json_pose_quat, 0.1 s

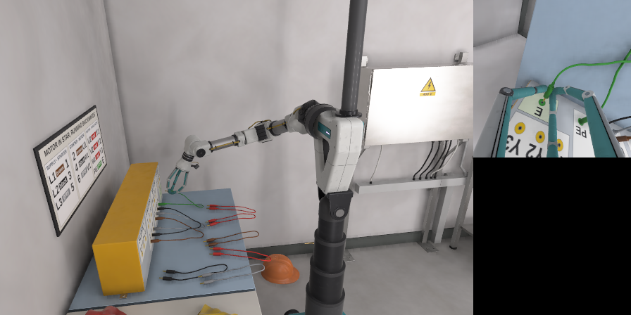R 667 -507 908, 47 1 -88, -1 100 0, 6, tips 0 -17 199, 4 3 198, -4 4 199. Base. Camera 477 1030 1675, -10 -93 -36, -99 11 -3
{"arm": {"position": [0.667, -0.507, 0.908], "rotation": [0.243, -0.005, 0.970, 0.004], "gripper": 0.006, "thumb": [0.000, -0.017, 0.199], "index": [0.004, 0.003, 0.198], "middle": [-0.004, 0.004, 0.199]}, "base": [0.000, 0.000, 0.000]}

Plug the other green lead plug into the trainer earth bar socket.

{"arm": {"position": [0.672, -0.507, 0.907], "rotation": [0.230, 0.007, 0.973, -0.002], "gripper": 0.007, "thumb": [0.000, -0.005, 0.195], "index": [-0.010, -0.006, 0.192], "middle": [0.012, -0.006, 0.191]}}
